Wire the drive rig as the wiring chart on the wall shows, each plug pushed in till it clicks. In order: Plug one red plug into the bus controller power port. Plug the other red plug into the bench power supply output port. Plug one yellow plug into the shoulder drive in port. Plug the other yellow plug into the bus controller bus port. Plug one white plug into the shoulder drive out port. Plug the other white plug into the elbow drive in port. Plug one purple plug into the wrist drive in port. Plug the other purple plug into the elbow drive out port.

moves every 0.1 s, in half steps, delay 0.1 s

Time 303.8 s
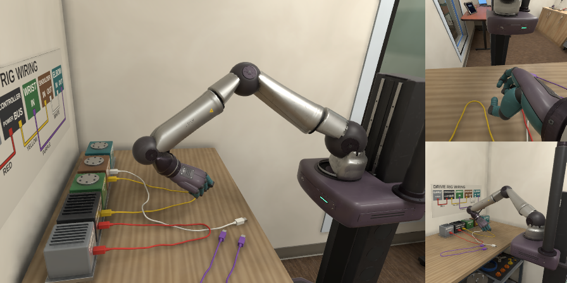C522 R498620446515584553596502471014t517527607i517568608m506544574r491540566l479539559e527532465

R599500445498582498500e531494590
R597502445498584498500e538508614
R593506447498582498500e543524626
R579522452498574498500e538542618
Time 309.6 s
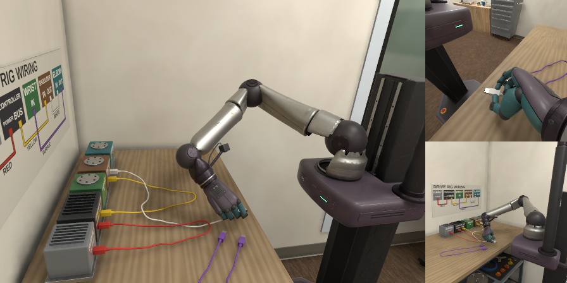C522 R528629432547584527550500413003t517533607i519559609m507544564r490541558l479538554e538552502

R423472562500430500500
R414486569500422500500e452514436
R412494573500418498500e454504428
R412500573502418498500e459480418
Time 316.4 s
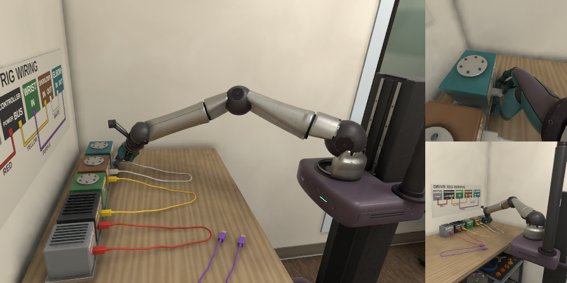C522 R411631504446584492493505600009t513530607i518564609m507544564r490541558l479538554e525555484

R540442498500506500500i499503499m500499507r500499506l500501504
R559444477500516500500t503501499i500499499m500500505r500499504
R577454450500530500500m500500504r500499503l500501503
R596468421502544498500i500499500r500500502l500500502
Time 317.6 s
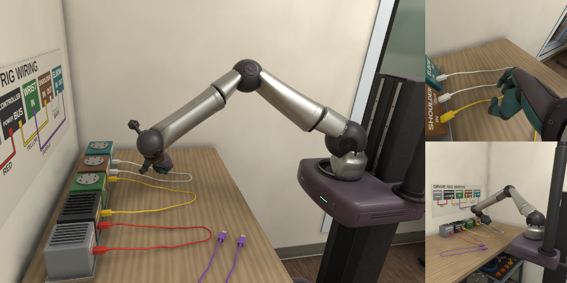C522 R457619467457584534567504574014t517527606i517568608m507543574r490540565l478539559e527532466

R616500378502568496500
R616500378502570496500e484512433
R616500380502570496500e488506433
R616500380500570498500
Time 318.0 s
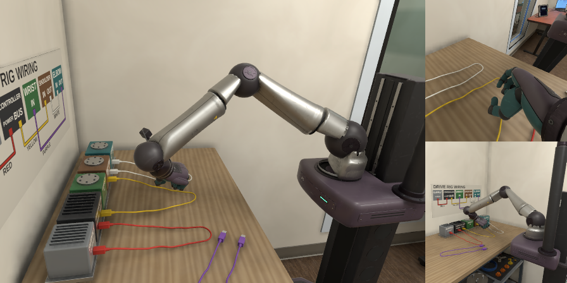C522 R473619450472584547588502548014t517527606i517568608m507543574r490540565l478539559e525534459

R614500380500570498500
R614500380500570496500
R614502380500570496500
R614504382500570496500e493516490
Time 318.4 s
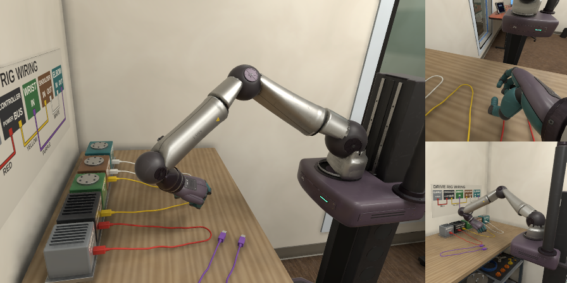C522 R493619431492584554599502512014t517527606i517568608m507543574r490540565l478539559e524534451

R610508384498568496500
R593524397498560496500
R570540416498550498500
R539552444498532498500
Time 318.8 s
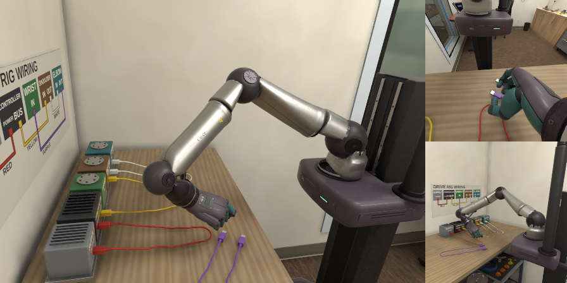C522 R511623411514584553596501473014t517527606i517568608m506543574r490540565l478539559e523537448

R516554471
R503540488
R500522496
hold
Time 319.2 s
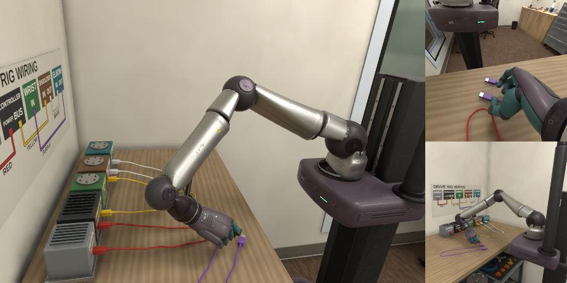C522 R513630407519584551594500466014t517527606i517568608m507543574r490540565l478539559e521541447

hold
hold
R505516514
R509530524502502500500
R512540527
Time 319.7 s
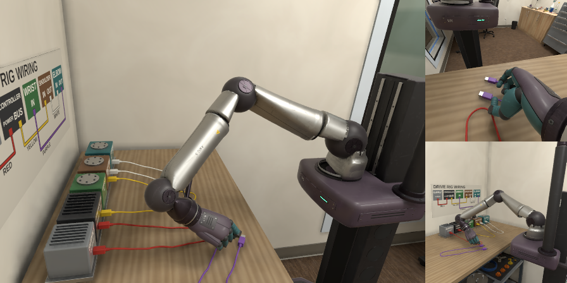C522 R513631408519584551594500466014t517527606i517568608m507543574r490540565l478539559e521542447

R509540526
R507532520e493522512
R505524514e493524514
R504514508e495520514
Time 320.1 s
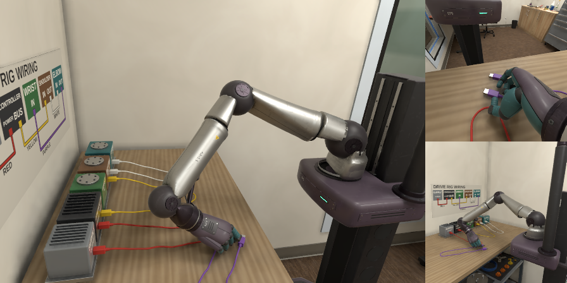C522 R515638412519583552594500465014t517527606i517568608m507543574r490540565l478539559e520545449

Re498510506
hold
hold
hold
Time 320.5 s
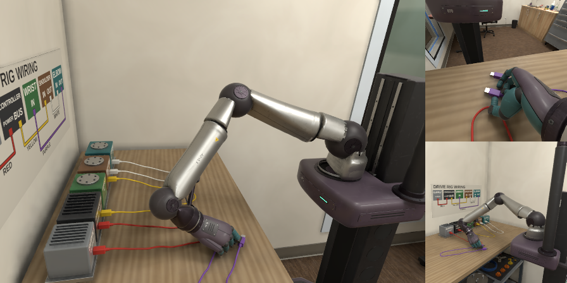C522 R515639412519583552594500465014t517527606i517568608m506543574r490540565l478539559e519547451

Rt501504500i501495500
hold
Ri500495500
Rt500502500i500495500
Ri501495500
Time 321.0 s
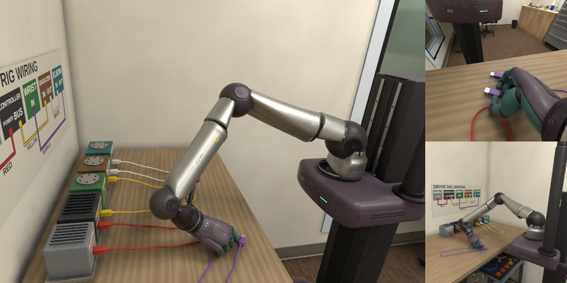C522 R515639412519583552594500465007t518531606i518563608m507543574r490540565l478539559e519547451

Rt500502500i501495500
Rt500499500i500499499
Rt500508496i501492495m500500499r500500499l500500499
Rt502517491i503484489m500500497r500500497l501500497
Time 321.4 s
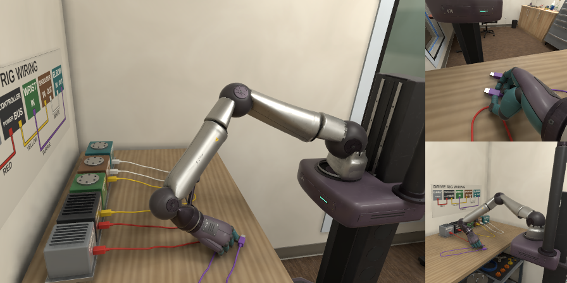C522 R515639412519583552594500465005t518531606i518559607m507543574r490540565l478539559e519547451

Rt503523487i505480486
Rm500500497r500500497l501501497
Rt503523486i505477485m500500497r500500497l501501497
Ri505477484m500500497
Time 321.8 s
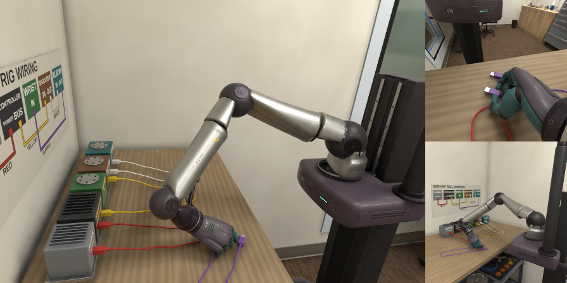C522 R515639412519583552594500465004t519533606i518559608m507543570r490540561l479540555e519547451

Rt502523485m500500497r500500497l500500498
hold
Rm500500497r500501497l500500498
hold
Rm500500497l500501498
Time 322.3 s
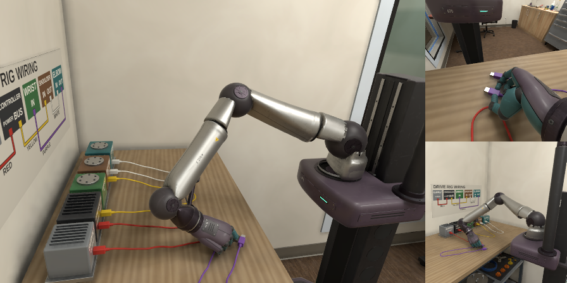C522 R515639412519583552594500465003t519533607i519559609m507543565r491541557l479540552e519547451

Rm500501498r499501499
R502500504
hold
Rm500501499r500502499l500501499
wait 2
Rl502497503
hold
Rl502497503
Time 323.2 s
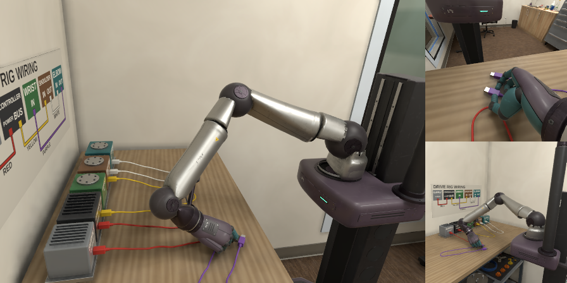C522 R515639412519583552594500465004t519533607i519559609m507545563r490543556l479539553e519547451

hold
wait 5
R502486502
R502472502
R500448502500498500500
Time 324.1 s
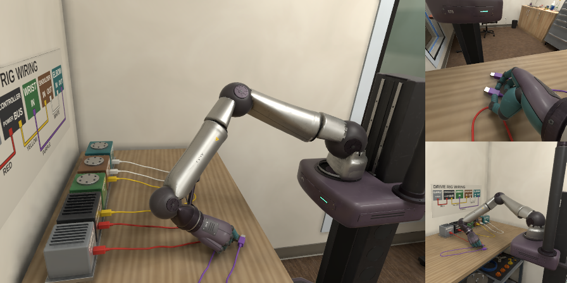C522 R515637413519583552594500465004t519533607i519559609m507545563r490543556l480538554e520546451

R496434504500494500500
R479428513500480500500
R461434524500462500500
R440452537500444500500
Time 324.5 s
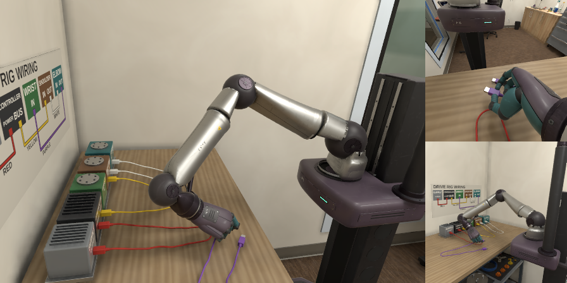C522 R513628414516583553596500471004t519533607i519559609m507545563r490543556l480538554e521541452

R428472544500432500500
R419486548500424500500
R417494551502420500500
R415498553502418500500e508480471
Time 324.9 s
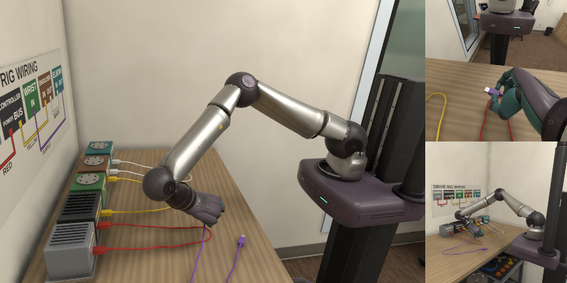C522 R500624421495584554600500508004t519533607i519559609m507545563r490543556l480538554e522539448

R415498553502418500500e513472477
R413498555500418500500
R413498555500418500500
R413498555500418500500
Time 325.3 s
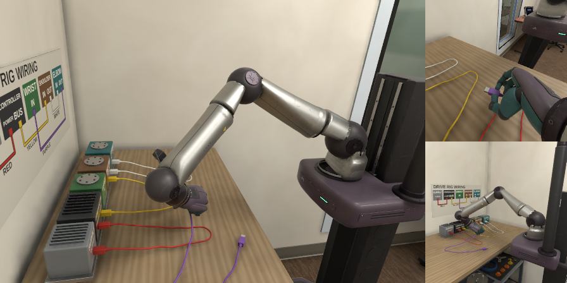C522 R485623429472584547586500552004t519533607i519559609m507545563r490543556l480538554e523535445

R413498555500418502500
R413498555500418502500
R413498555500418500500
R413498555500418500500
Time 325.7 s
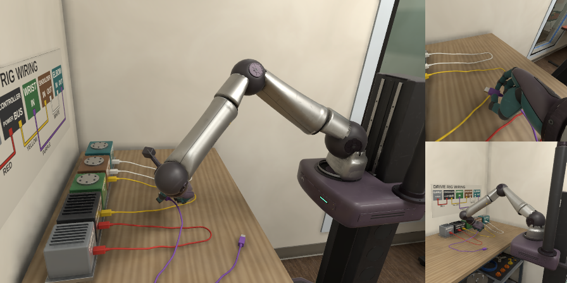C522 R468623438453584527549500587004t519533607i519559609m507545563r490543556l480538554e527529451

R411500555500418500500
R411500555500418500500
R409502553500420500500
R406508547500426500500
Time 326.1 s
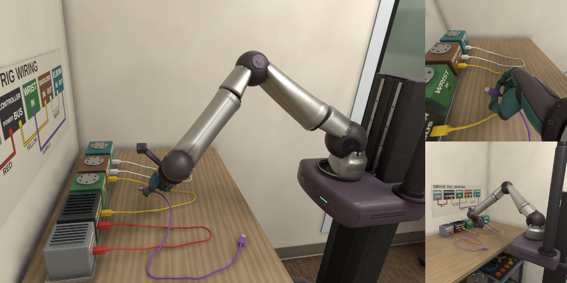C522 R454623445446584507511500599004t519533607i519559609m507545563r490543556l480538554e529525458

R406516539502434502500
R413526523504452502500
R424534506504470502500
R440534495504486502500
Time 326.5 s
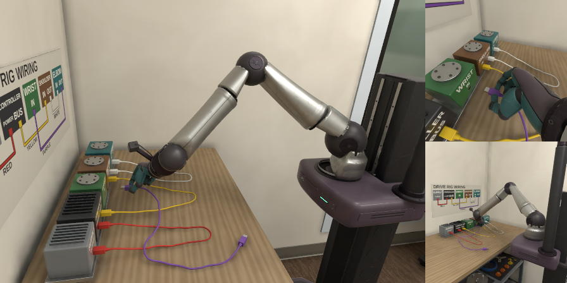C522 R437627450447584489476498597004t519533607i519559609m507545563r490543556l480538554e529528466

R456528492
R474518495502498502500
hold
R498502498
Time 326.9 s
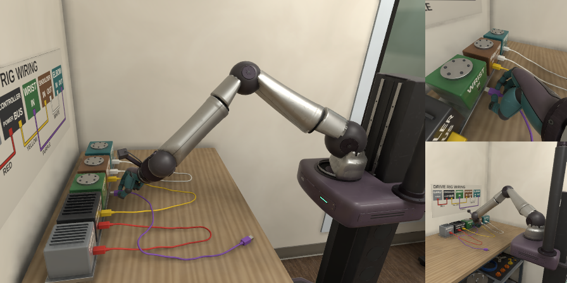C522 R431631449447584489474496596004t519533607i519559609m507545563r490543556l480538554e526534465

hold
hold
hold
hold
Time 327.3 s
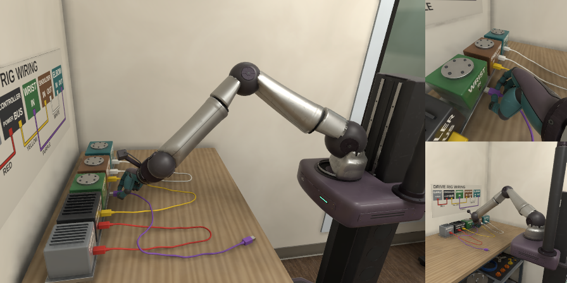C522 R431631449447584489474496596004t519533607i519559609m507545563r490543556l480538554e526534464

hold
R502498500
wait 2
R496498498
R490498495500498498500
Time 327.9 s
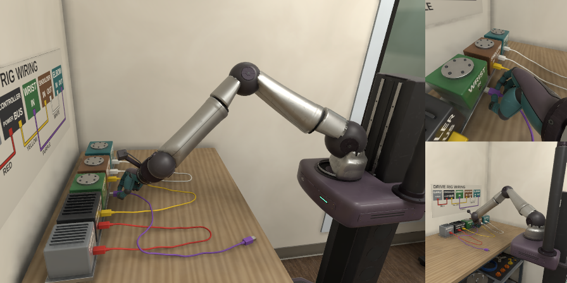C522 R431631449447584489474496596004t519533607i519559609m507545563r490543556l480538554e526534464

R488498495
R488498497
R492498498500500500500
R492498498
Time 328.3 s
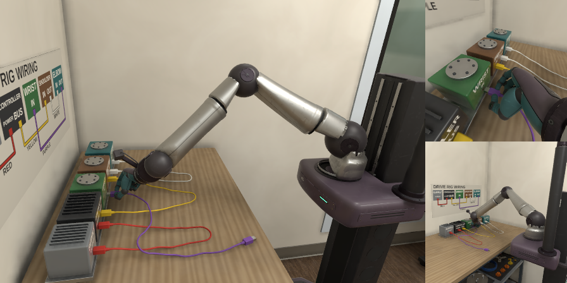C522 R429631448448584489473496596004t519533607i519559609m507545563r490543556l480538554e525535464

R490498497498504500500
R490498497496506500500
R490498495496508500500
R488498495494508500500
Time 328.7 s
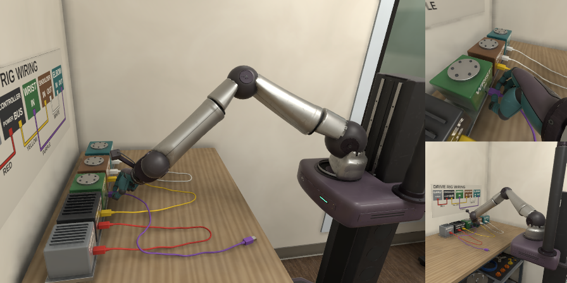C522 R428631447447584489475497597004t519533607i519559609m507545563r490543556l480538554e525536463

R488498495494508498500
R490498495494508498500
R490498495496508500500
R490498495496506500500
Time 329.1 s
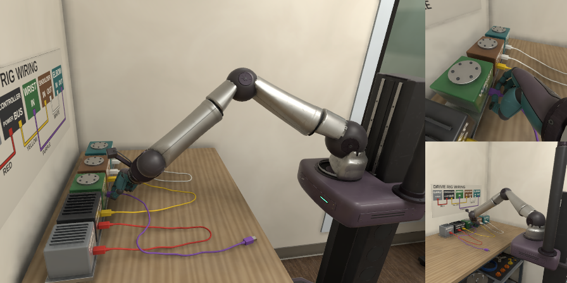C522 R426631447448584489480501598004t518533607i518559609m507545563r490543556l480538554e524538462

R490498495
R490498495
R490498495
hold
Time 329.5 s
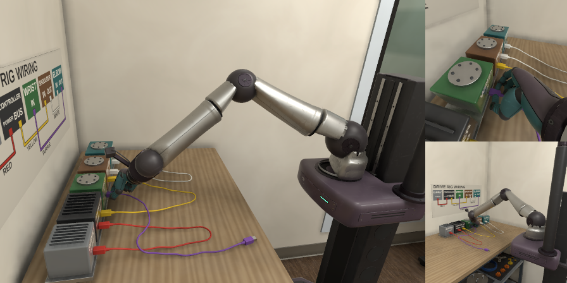C522 R426631447447584489482502598004t517533607i518560609m507545563r490543556l480538554e523539462

R488498495
hold
R486498493
R488498495
R490498495
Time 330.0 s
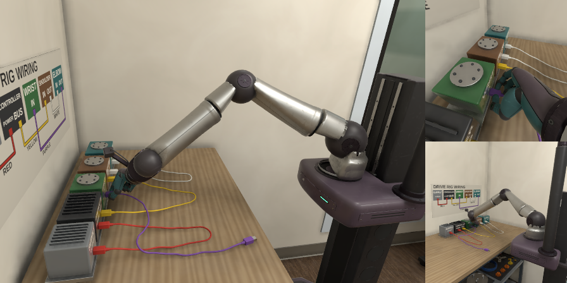C522 R425631447447584489482502598004t516534606i518560609m507545563r490543556l480538554e523540462

R490498493
hold
hold
hold
R498498498t502512494i502487493l500500501
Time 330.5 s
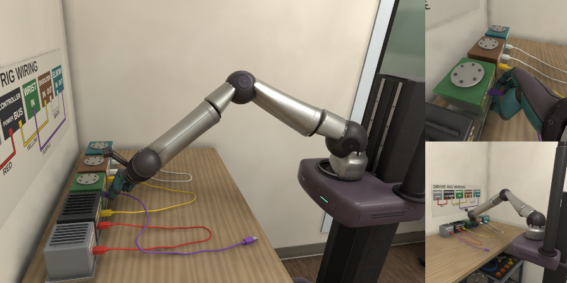C522 R425631447447584489483502598004t516534606i518560609m507545563r490543556l480538554e523540462

R504498500t501500500i500499500l500500501
R506500502t500498500i500502500l501500500
R506498502t500495500i500504500l501500500
R510488501t500491501i500509499m500499503r500499502l500500501
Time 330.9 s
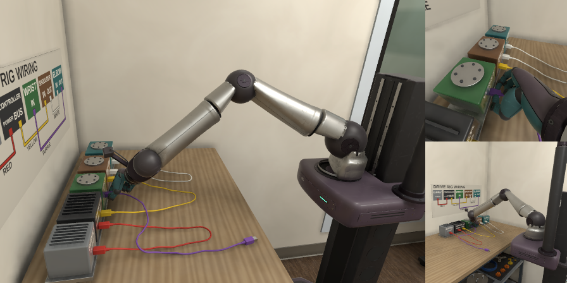C522 R425631446447584489482502598006t516533606i518562609m507545563r490543556l480538554e523539462

R516472503t501494500m500499506r500500504l500500503
R528454504500504500500i499504499r500499504
R540442504500508500500t501500500i499500500m500500506r500497504
R558444495500524500500i500498500m500500506r500497504l500500501
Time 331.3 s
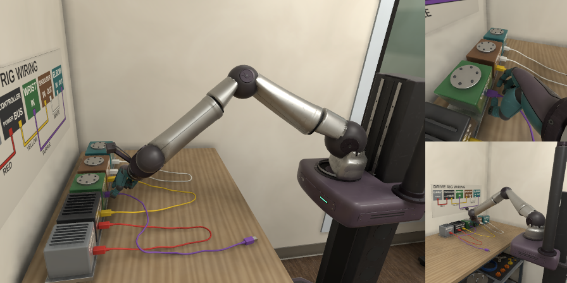C522 R428626447447584489483502598016t517526606i517569608m507544568r490542560l479538557e525536463

R573454484500540500500r500498504l500500501
R587470471500558500500r500500502
R594484463500572500500r500500502l500501501
R598492459502578498500
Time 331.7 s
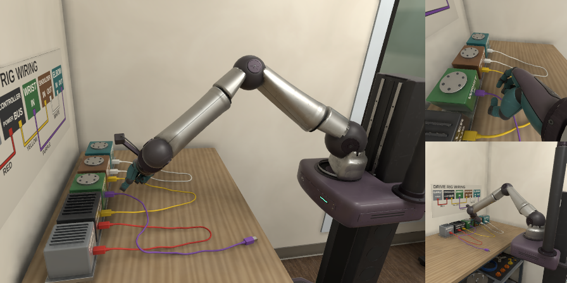C522 R439619445446584501506502600015t517526607i518567608m507544574r490540564l479538558e528529460

R600498457502582498500r500500502l500501501e479528443
R600500457502582498500r500501501
R600502457502582498500l500500501
R598502457500582498500
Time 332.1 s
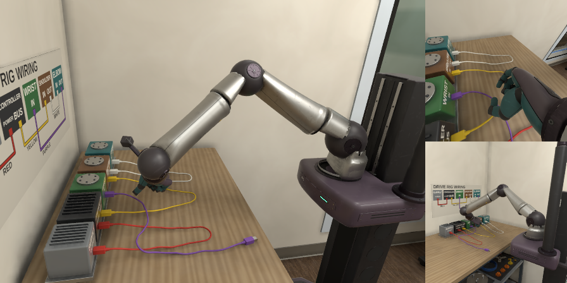C522 R455619439452584525549502587015t517526607i518567608m507544574r490540566l479539559e525531451

R596500457500582498500
R596500457500582498500e492522458
R596500457502582498500e494518462
R596500459502582500500
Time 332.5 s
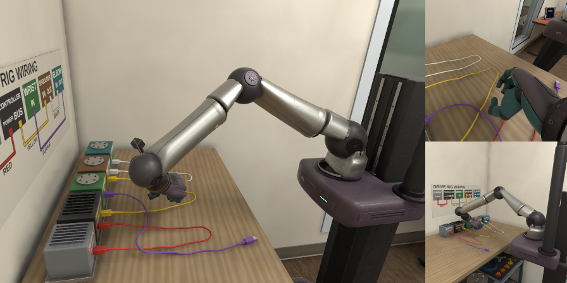C522 R471619433469584544583502556015t517526607i518567608m507544574r490540566l478539559e523535445

R594500459502582500500
R594500461500582498500
R594502461500584498500
R594500461498584498500e496504542
